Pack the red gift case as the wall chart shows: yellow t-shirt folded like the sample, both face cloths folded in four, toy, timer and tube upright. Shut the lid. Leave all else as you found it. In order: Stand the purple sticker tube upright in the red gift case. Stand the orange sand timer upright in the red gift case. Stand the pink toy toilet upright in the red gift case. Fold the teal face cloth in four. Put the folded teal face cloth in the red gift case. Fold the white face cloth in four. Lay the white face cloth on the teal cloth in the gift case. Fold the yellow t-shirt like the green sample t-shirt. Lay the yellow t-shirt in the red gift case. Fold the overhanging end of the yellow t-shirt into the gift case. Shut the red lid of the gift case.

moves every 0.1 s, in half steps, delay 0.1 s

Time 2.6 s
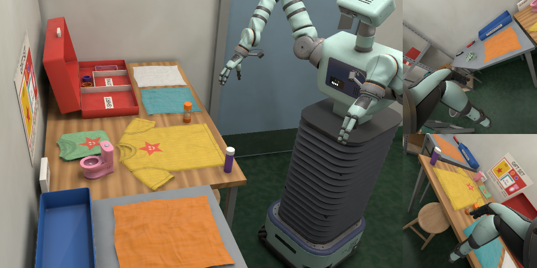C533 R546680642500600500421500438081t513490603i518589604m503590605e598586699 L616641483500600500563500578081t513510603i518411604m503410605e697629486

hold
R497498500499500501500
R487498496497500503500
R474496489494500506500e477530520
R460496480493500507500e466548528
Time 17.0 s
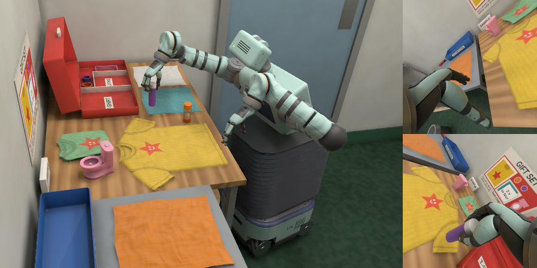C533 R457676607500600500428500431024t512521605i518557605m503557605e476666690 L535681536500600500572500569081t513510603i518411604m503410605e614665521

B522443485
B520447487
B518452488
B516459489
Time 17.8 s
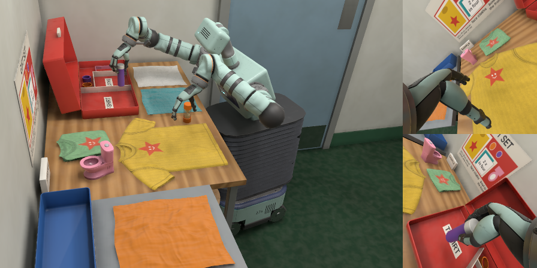C533 R423677643500600500423500436024t512521605i518557605m503557605e447666724 L496681567501600500577500564081t513510603i518411604m503410605e574665547

hold
hold
hold
R501498501
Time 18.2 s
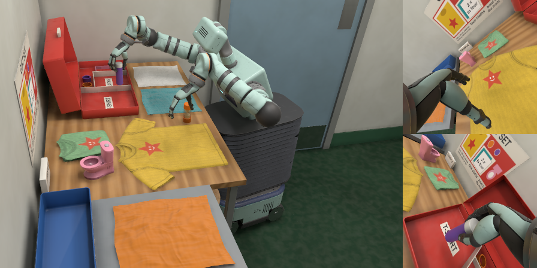C533 R423676644500600500423500436024t513521605i518557605m504557605e446666725 L495681567500600500577500564081t513510603i518411604m503410605e573665548

L499498504
hold
hold
R501496504 L501496501
R493496513500502500500 L494496497
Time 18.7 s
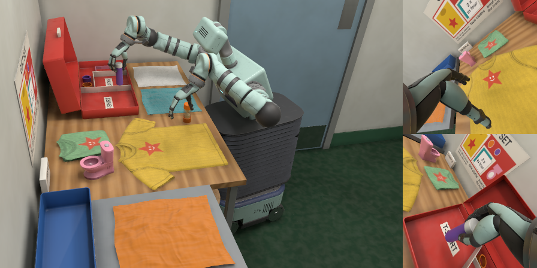C533 R423676644500600500423500436024t513521605i518557605m504557605e446666725 L495681568500600500577500564081t513510603i518411604m503410605e573665548

R480498526500504500500 L486498492499502501500t500499500
R462500544500508500500 L473498482497504503500t500495501i500503501m500502500
R448500558500512500500 L460496472497504503500t500498501i500502501
R442500567500512500500 L455496469497504503500
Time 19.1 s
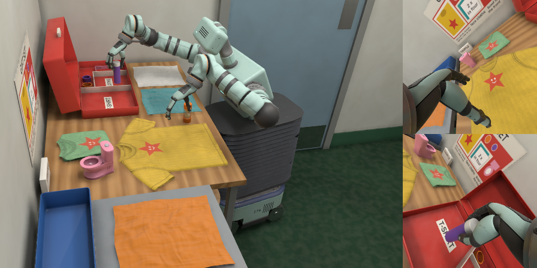C533 R418677649500600500421500438024t513521605i518557605m504557605e446667729 L491681565499600499578501563081t513509604i518411604m503411605e571666547

R441502568500512500500 L455498466496504504500i500501500m500502500
R444502565499514501500 L453498465497504506500
R445504564500514500500 L453496465497504506500t500499500i500501500m500502500
R447506560501514501500 L452496466496504504500
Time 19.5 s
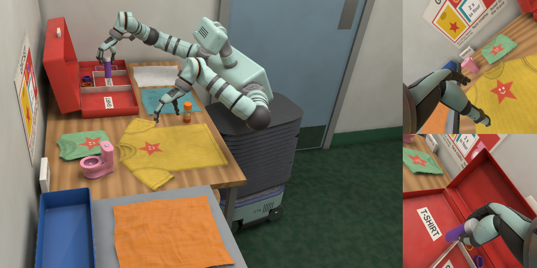C533 R403678665500600500415500448024t513521605i518557605m504557605e447670739 L479681556497600498580504560081t513508604i518417606m503413605e562671547

R449508557501514501500 L453498468496506504500t500498500m500502500
R451508555500514500500 L453498468497506506500t500495501
R454508553500514500500 L453498468497504506500t500489502i500501500m500503500
R456508550500514503500 L455498466496504504500t500499500i500498499m500502500
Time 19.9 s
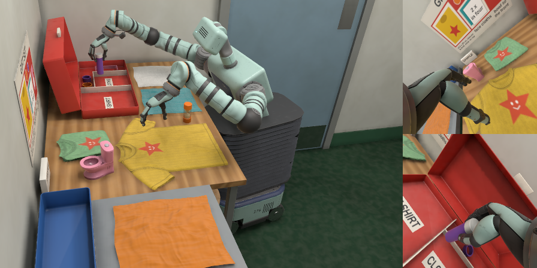C533 R391680678501600500410501457024t513521605i518557605m504557605e448672744 L468681548494600496582507557075t513504605i517418607m504415605e553674547

R456512547500512503500 L453496465496504504500t500494501i500498500m500502501
R459514544500510500500 L452498466496504504500t500504499i500494498m500501500
R461516543500508500500 L453500468497504506500i500497498
R463518540501508501500 L453504468t500502499i500499499
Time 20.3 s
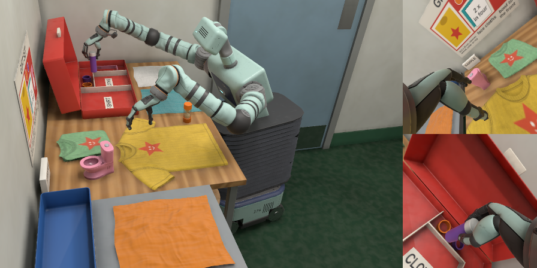C533 R381684688500600500406500465024t513521605i518557605m504557605e448674746 L457682540492600495584510554071t513501605i517417606m504418605e544677550

R466522537501508501500 L453506468496502504500t500494501i500501501m500502500
R468526533500506500500 L455508469496504504500t499500500i500501500m500501500
R472526528500506500500 L460508472t500502500
R482518521 L470506479
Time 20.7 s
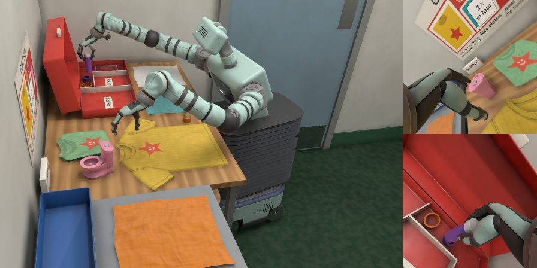C533 R373690696500600500405500470024t513521605i518557605m504557605e448676746 L446684533490599494585512552069t513500605i517418606m504419605e535678554

R492508511500504503500 L483502489497500503500
R499502507 L494498494
hold
R503496500
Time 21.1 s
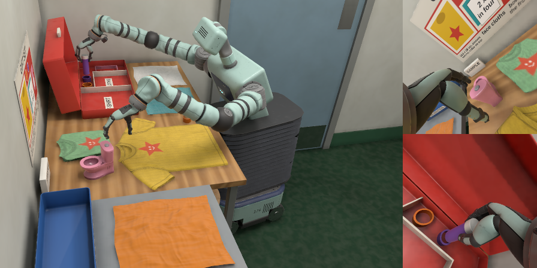C533 R371693699499600500404500472024t513521605i518557605m504557605e448677747 L442685530489599493585513552072t513503605i517418605m504419605e533678555

hold
hold
R504500499
R504504499
R503510497499500499500
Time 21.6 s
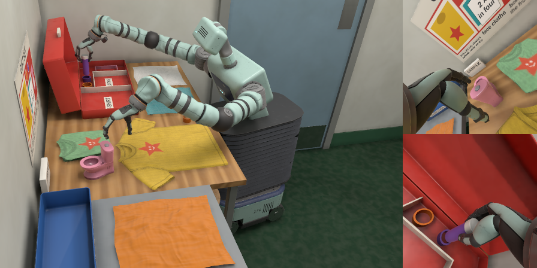C533 R371693698499600500404500472024t513521605i518557605m504557605e448678747 L442685530489599492584514552072t513503605i517418605m504419605e533678555

R503512497
R503510497
R503506500
R503502500
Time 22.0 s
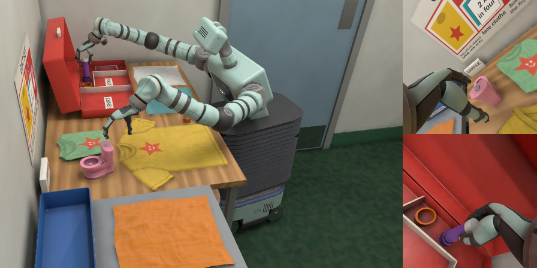C533 R370696697500600500404500472024t513521605i518557605m504557605e448679747 L442685530489599492584514552072t513503605i517418605m504419605e533678555

hold
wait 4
R504494499
hold
hold
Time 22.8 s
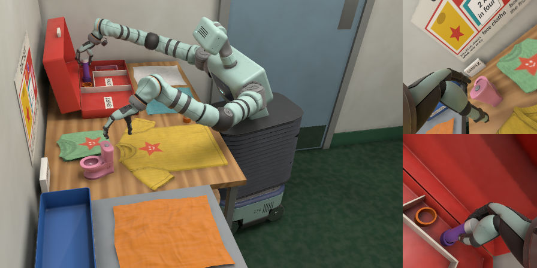C533 R371696697500600500404500472024t513521605i518557605m504557605e448679747 L442685530489599492584514552072t513503605i517418605m504419605e533678555

hold
R503496503
hold
R503500503
R503504503
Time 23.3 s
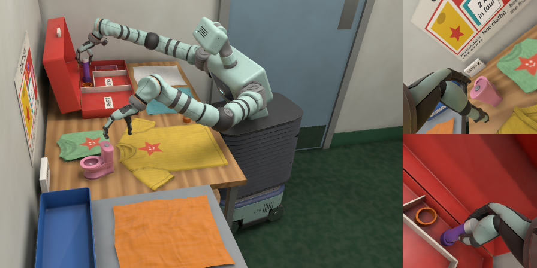C533 R371697698500600500404500472024t513521605i518557605m504557605e448679748 L442685530489599492584514552072t513503605i517418605m504419605e533678555

R503508503
R504512501
R503514500
R503514500
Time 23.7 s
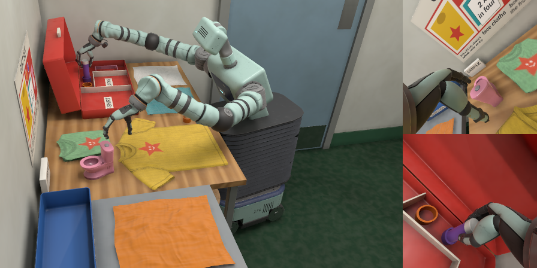C533 R371700698500600500404500472024t513521605i518557605m504557605e448681749 L442685530489599492584514552072t513503605i517418605m504419605e533678555

R503510500
R503506500
hold
hold
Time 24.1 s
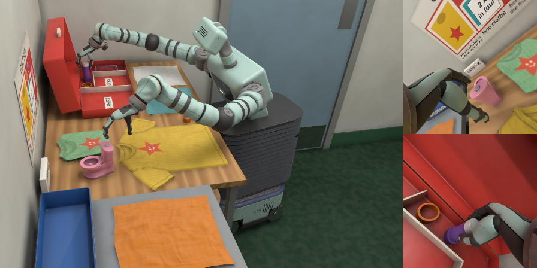C533 R371702698500600500404500472024t513521604i518557605m504557605e448681749 L442685530489599492584514552072t513503605i517418605m504419605e533678555

hold
Rt500507499i500495499m500497499
Rt500501500i500499500m500499500
Rt500499500i500501500m500501500
Rt500499500i500502500m500502500
Rt500498500i500503500m500503500
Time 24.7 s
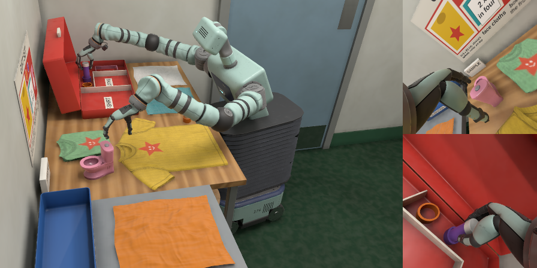C533 R371702698500600500404500472028t513519605i518559606m504559605e448681749 L442685530489599492584514552072t513503605i517418605m504419605e533678555

Rt500498500i500503500m500503500
Rt500492500i500508500m500508500
Rt500488500i500512500m500513500
Rt500486500i500513500m500514500
hold
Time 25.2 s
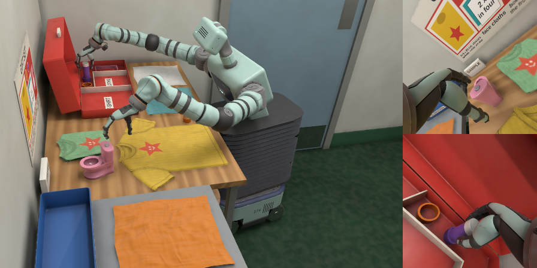C533 R371702698500600500404500472046t513510605i518569606m504569606e448681749 L442685530489599492584514552072t513503605i517418605m504419605e533678555

hold
hold
Ri500501500
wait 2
R504488501t500502500i500499500m500499500
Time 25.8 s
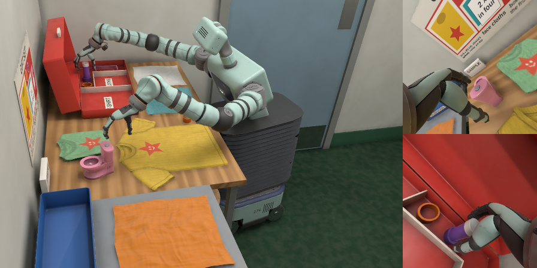C533 R371702698500600500404500472061t513502605i518575606m504576605e448681749 L442685530489599492584514552072t513503605i517418605m504419605e533678555

R504476501t500505500i500497500m500498500 L501498501
R503460500t500503500i500498500m500499500 L500498500
R503448500t500499500i500502500m500501500 L500498500
R503446500t500496500i500504500m500503500 L500498500
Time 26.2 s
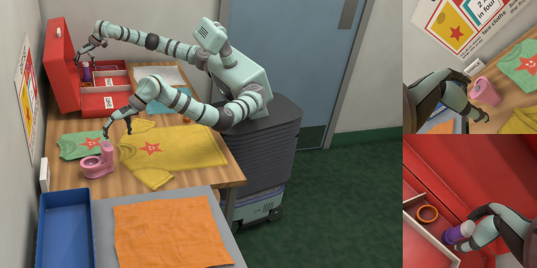C533 R371696698500600499404500472056t513506605i518573606m504575605e448678747 L442685530489599492584514552072t513503605i517418605m504419605e532678555

R504452501500498500500 L500498500
R507462499500492500500t500497500i500503500m500502500 L499500499
R513472493500488500500 L499500499
R528478483500482500500 L500498500
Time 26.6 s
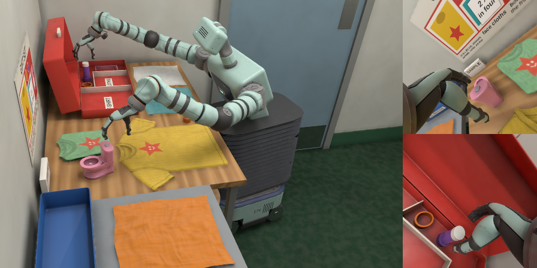C533 R371687697501600499405500468064t513502605i518578606m504577605e447675744 L441686529489599493584514552072t513503605i517418605m504419605e532678556

R545478471500476500500 L500498500
R562480460500474500500 L500498500
R578482450500474500500 L499498499
R586486444500476500500 L499498499t500496501i500503501m500502500
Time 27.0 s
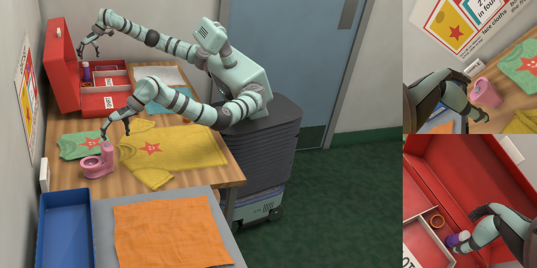C533 R382684690500600500412500452065t513501605i518578606m504578605e449675748 L440686529489599493585514552072t513503605i517418605m504419605e531678556

R589488442500474500500 L500500500t500499500i501500500m499500500
R592490442499474499500 L500500500t500496500i500503500m500502500
R590492443500474497500 L499498499t500491501i500506501m500503500
R583494447500474497500 L499498499t500502500i500499500m500499500
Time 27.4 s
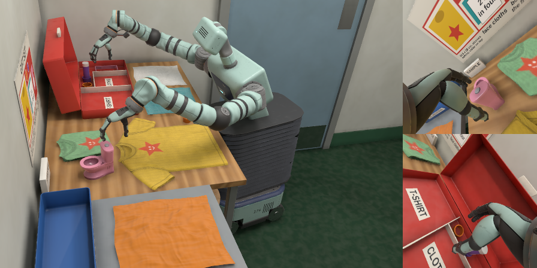C533 R401682677499600500423500436065t513501605i518578606m504578605e449674749 L439686528489599493584514552067t513500605i518421606m503420605e530678557

R579496451499474499500 L500498500501500501500t500504499m500498500
R578496453499474499500 L500498500i500496499
R576496454500474497500 L500498500
R579498454500472497500 L500498500
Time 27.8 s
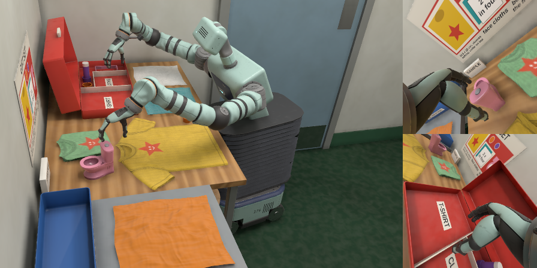C533 R418681666500600500437500422065t513501605i518578606m504578605e448673746 L439687528488599493584514552070t513502605i518419606m503419605e529678557

R580498453499472499500 L500498500
R580498453500474500500 L499498501
R582498454500474500500 L497500500
R583498456499474499500
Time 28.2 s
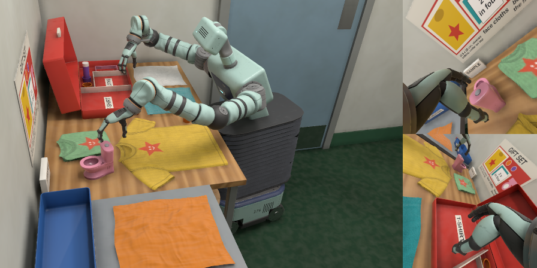C533 R435682655499600501454501411065t513501605i518578606m504578605e447673740 L438687528488599493584514552071t513503604i518419605m503419605e528678558

R582500454499474499500 L500498500
R582500454499474499500 L500498500
R580500456499474499500 L500498500
R580500459500472500500 L500498500
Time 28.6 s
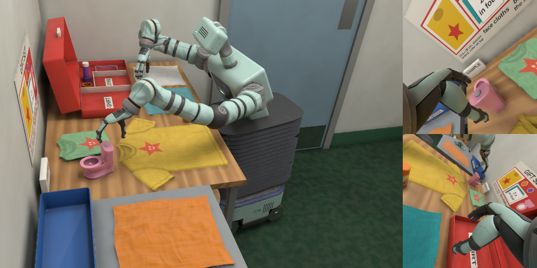C533 R453682645500600500473500404065t513501605i518578606m504578605e445672730 L437688527488599493584514552071t513503604i518419605m503419605e527678559

R578500459500472500500 L499500501
R575502459499474499500 L499500501
R572502461499474499500 L500498500
R569502464500474500500 L500498500
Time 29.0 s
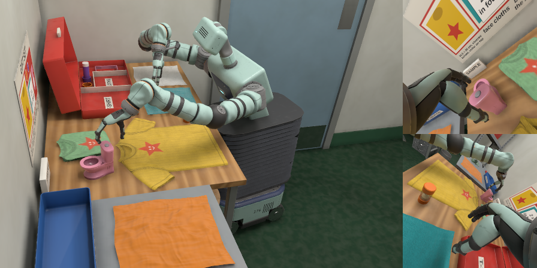C533 R470683635500600500493500400065t513501605i518578606m504578605e445671718 L436688527488599493584514552071t513503604i518419605m503419605e526678559

R566502464500474500500 L499498501500498500500
R562502466499474499500 L499498501
R558502470499474499500 L499498501
R554504471499476499500 L499498501
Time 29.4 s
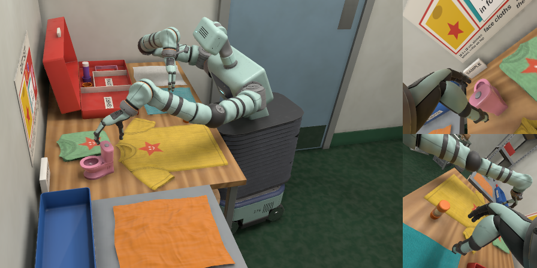C533 R484684627500600500514500401065t513501605i518578606m504578605e447672705 L435689526488599493584513553071t513503604i518419605m503419605e525677560

R548506474500478500500e511524449 L499498501
R542510477500482500500e511526455
R538518479499486499500 L501496501t500499500
R535524481499488499500 L499498501
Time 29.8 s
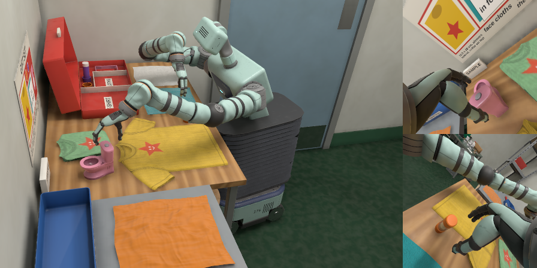C533 R494687621500600501529501404065t513501605i518578606m504578605e450675696 L434689526488599493584514553071t513503604i518419605m503419605e525677561

R530524484500488500500
R521518487500492500500 L500498503
R514512494500496500500
hold
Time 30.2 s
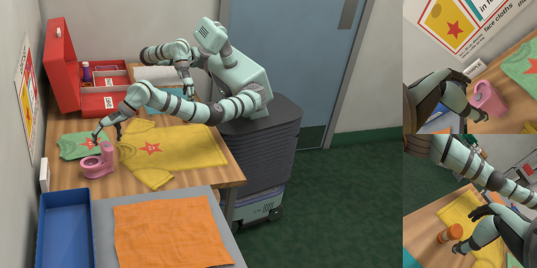C533 R500692617500600501536501407065t513501605i518578606m504578605e451679691 L434689525488599493584513553070t513502604i518419605m503419605e524677562

hold
hold
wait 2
R500498503 L503496506
L503496508
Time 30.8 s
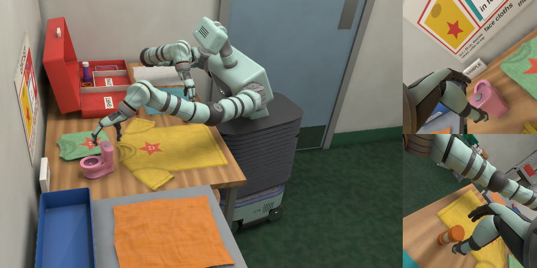C533 R500693617500600501536501407065t513501605i518578606m504578605e451679691 L434689525488599493584514553070t513502604i518419605m503419605e524677562

hold
R500496503
hold
Ri500499500 Lt500499500i500502500m500502500
R501502504t500502500m500499500 L503502503t500494501i500503501
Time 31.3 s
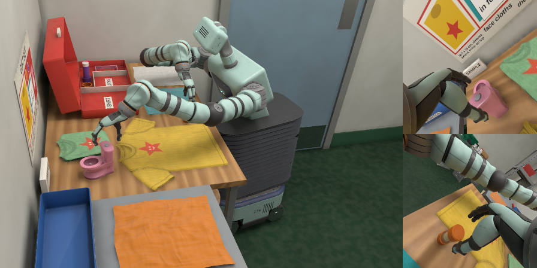C533 R500693617500600501536501407065t513501605i518578606m504578605e451679691 L434689525488599493584514553070t513501604i518419605m503419605e524677562

R503508506t500500499m500498500 L501510501t500497500i500502500
R503516506t500500499i500501500m500499500 L499518501501498499500t500495500i500502500m500501500
R501524504t500505500i500497500m500498500 L500526503501498496500t500486500i500509500m500505500
R500526506499498499500t500503500m500497500 L501530504503500494500t500498500i500502500
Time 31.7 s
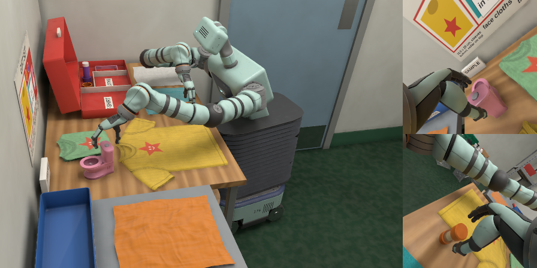C533 R500697618500600501536501407062t513502604i518578606m504576605e451682692 L433694525490599494584512553059t513495605i518424606m503422605e523679562

R501524504t500503501 L503528503504500493500t499500500i500503500m500505500
R501518501t500501500i500501500m500499500 L503520503t500497500i500502500
R503512503t500506500i500498500m500499500 L501512504503500497500t500502500i500501500
Rt500501500i500499500
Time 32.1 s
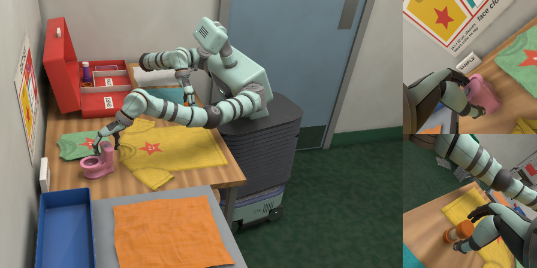C533 R500702618500600500537500407056t513506605i518575606m504574605e450686692 L433700525494600497584507554052t513491605i518427606m503426605e522680563

R500500503t500502500m500498500
Rt500498500i500499500m500499500 L504496504
hold
Rt500502500m500497500 Lt500499500i500501500m500503500
Rt500504500i500496500m500495500 L504496504t500497500i500503500m500505500
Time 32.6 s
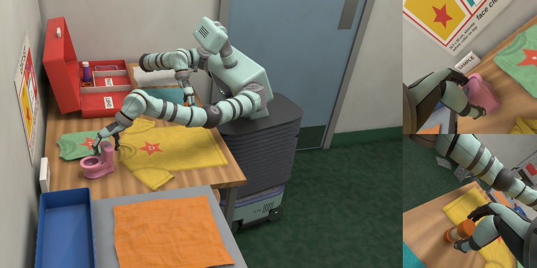C533 R500702618500600500537500407054t513506605i518574606m504573605e450686693 L433700525494600497584507554055t513494605i518427606m503427605e522680563

Rm500495500 Lm500505500
Rt500504500m500495500 Lt500497500i500503500m500505500
Rt500504500i500496500m500495500 Lt500497500i500503500m500505500
Rt500504500i500496500m500495500 Lt500497500i500503500m500505500
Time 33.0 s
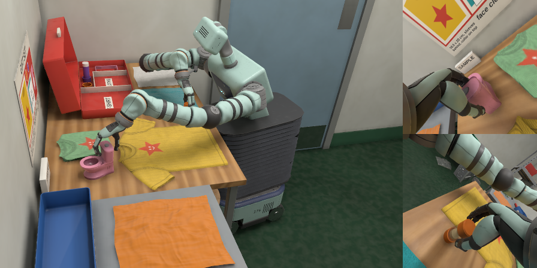C533 R500702618500600500537500407045t513511605i518570606m504567606e450686692 L433700525494600497584507554048t513491605i518430606m503432605e522680563

Rt500504500i500496500m500494500 Lt500496500i500504500m500505500
Rt499504500i500495500m500495500 Li500505500m500505500
Rt499504500i500495500m500494500 Lt500496500i500506500m500505500
Rt500504500i500494500m500494500 Lt500496500i500506500m500505500
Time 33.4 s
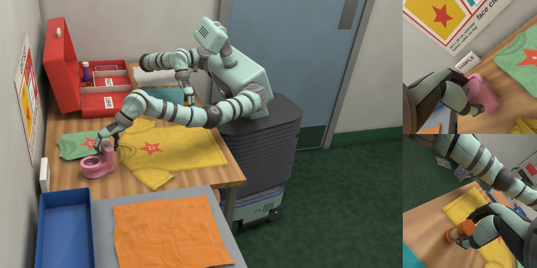C533 R500702618500600500537500407035t513515605i518565606m504560606e450686692 L433700525494600497584507554038t513488605i517435606m503438605e522680563

Rt500499500i500494500m500499500 Lt500495500i500507500m500505500
Ri500494499 Lt500500499i500507500m500501500
Rt500502499i500498499m500498499 Li500507500
Rt501510499i500496499m500495499 Lt500494499i500504499m500502499
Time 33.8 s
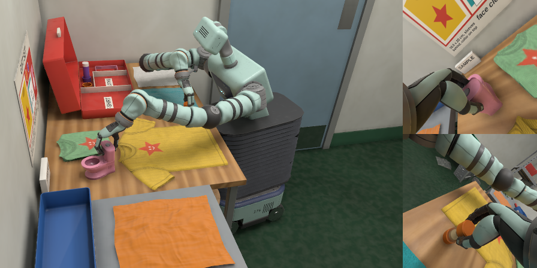C533 R500702618500600500537500407033t513514605i518559606m504559606e450686692 L433700525494600497584507554032t513486605i517441606m503441606e522680563

Rt501517497i500493498m500494498 Lt501485498i500506498m500504499
Rt501517497i499491498m500494498 Lt501479496i500509497m500506498
Li500510497
Rt501516497i499491498m500493498 Li500511497m500507498
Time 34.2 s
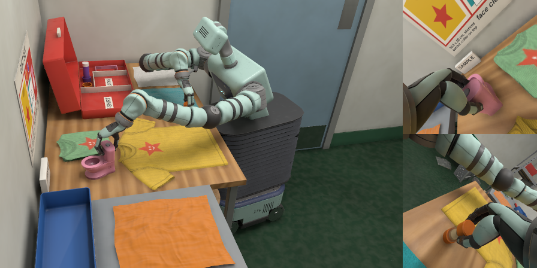C533 R500702618500600500537500407030t513516605i518559605m504558606e450686692 L433700525494600497584507554030t513484604i518442606m503442605e522680563

Rt501517496i500490498
hold
hold
R500488503t501517496 L504490504
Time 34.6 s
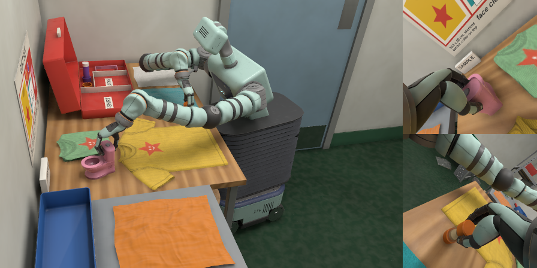C533 R500702618500600500537500407029t513516605i518559605m503558606e450686692 L433700525494600497584507554030t513484604i518442606m503442605e522680563

R500480503i499489497 L504484504
R500468503 L506476506
R499460504500502500500 L509470508
R496460507500506500500 L511468511
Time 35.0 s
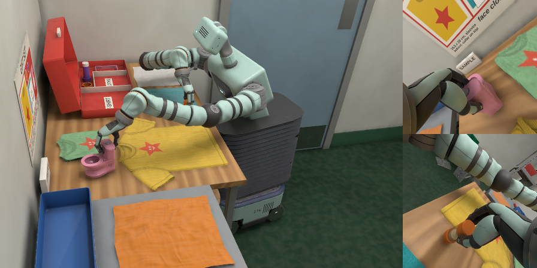C533 R500697618500600500537500407029t513517605i518559605m503558606e450681692 L433696525494600497584507554030t513484604i518442606m503442605e522678563

R490466510500510500500 L513470513
R477472514499520501500 L514474520500512500500
R463476520499528501500e489486531 L516478530500524500500
R446480529500530500500 L519478544500528500500
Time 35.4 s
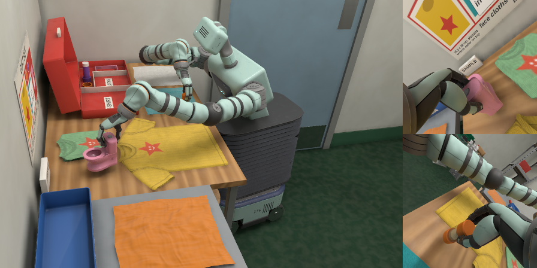C533 R496691620500600500525500403029t513516605i518559605m503558606e449676697 L436691528494600497587507548030t513484604i518442606m503442605e524678561

R432480534500532500500 L517480559500530500500
R422480541500532500500 L517480571500532500500
R415482546501532501500 L519482581500532500500
R408486547501532501500 L517482588500530500500t502482496e511506491
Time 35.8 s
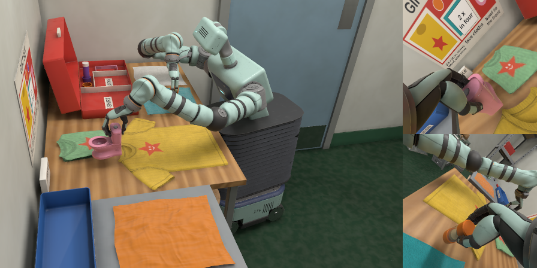C533 R482688626500600500504500400029t513516605i518559605m503558606e446673708 L439688539493600498595507530030t513484604i518442606m503442605e528680558

R406488547500530500500 L515486590501530499500e507502496
R407490546500530500500 L512488590501532499500
R411490544501532501500 L509488588503532500500
R418492543501532501500 L505490581503530500500
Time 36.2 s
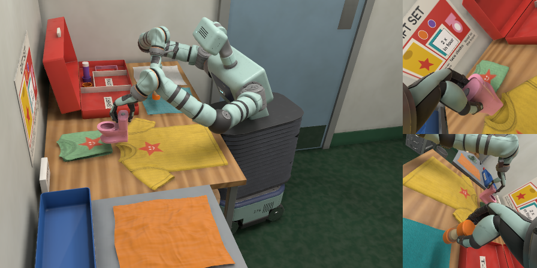C533 R459685638501600500478500403029t513516605i518559605m503558606e445672726 L442685560493600499600507504030t513484604i518442606m503442605e531681556

R424496540500530503500 L500494576501530499500
R422498539500528503500 L496496578500532500500
R420496541500528500500 L493496578501532501500
R417496544500530500500t500517496m500492497e502514527 L489496579503530500500
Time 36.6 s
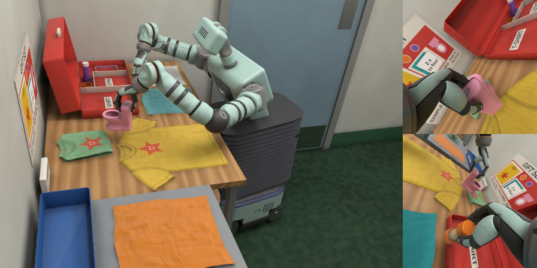C533 R441685647500600500456500410029t513516605i518559605m503558606e446672736 L441685577493600501598507481030t513484604i518442606m503442605e527682559

R417496544501528501500 L486496582501530499500
R415498543501528501500 L485498584500530500500
R415496543499528501500 L483496582500530500500
R418496543499528501500 L482496581500530500500
